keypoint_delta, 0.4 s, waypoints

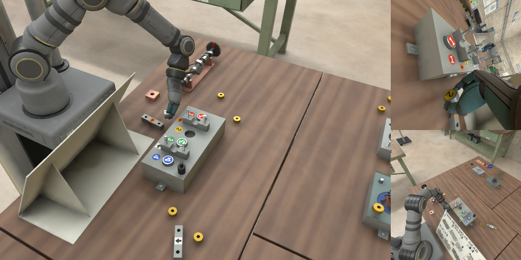R -79 738 826, -29 96 0, 2 0 -100, 16, tips 13 19 104, 13 57 105, 5 37 54. Base. Camera 1635, 0 70 71, 100 0 0

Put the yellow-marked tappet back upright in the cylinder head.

R483453514575510486578510516t501509498i501491498m500501499 B500500500
